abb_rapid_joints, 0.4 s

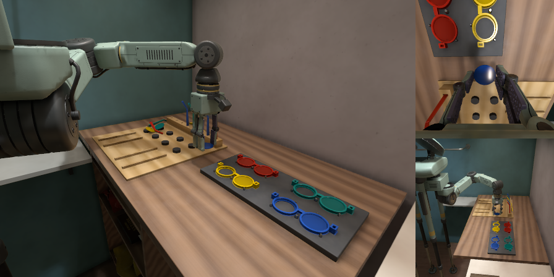R joints -68 101 81 122 76 92 39, 624 41 880, 0 1 -100, -100 6 0, 45. Torso joints 617. Base. Camera 207 -403 1135, 64 67 -37, 73 -68 3
MoveAbsJ [-68.1,100.8,81.3,122.0,76.4,91.8,38.7], vmax, fine, tool0;
g_MoveTo 44.5;
Set_torso [617.3];
Set_base [0.0,0.0,0.0];

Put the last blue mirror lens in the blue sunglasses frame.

MoveAbsJ [-54.6,103.2,81.8,122.8,74.3,89.6,24.5], vmax, fine, tool0;
g_MoveTo 39.9;
